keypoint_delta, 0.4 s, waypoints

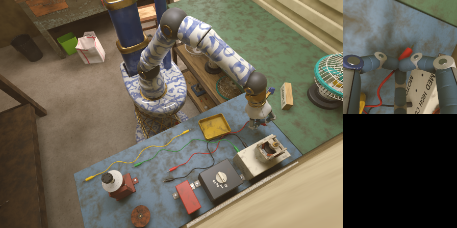R 330 711 358, 36 93 -10, 22 -19 -96, 1, tips 0 -10 132, 6 3 131, -8 6 133. Base. Camera 775, -6 86 50, 100 7 0

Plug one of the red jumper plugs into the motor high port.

R471504504501493454485494463t500504498i497498498m505496496 B500500500
